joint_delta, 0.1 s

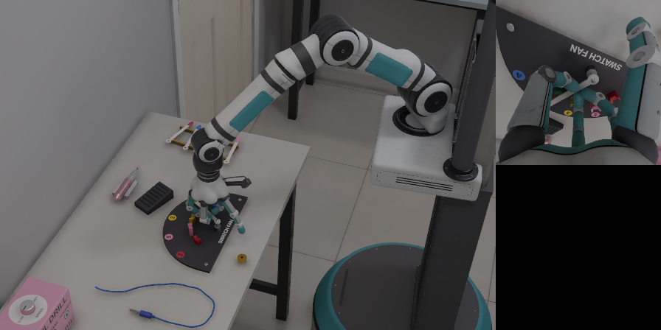R joints -34 47 84 0 49 -19, 572 341 837, 0 0 -100, 61 79 0, 8, tips 0 -12 133, 97 -32 140, 7 10 133, -7 10 133, -97 -32 140. Torso joints 648. Base. Camera 118 1764 2300, 18 -74 -65, -97 -24 0

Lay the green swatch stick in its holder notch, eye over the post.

R500508500500492500492t500503497i500500500m499498498r501498498l500500500 B500500500
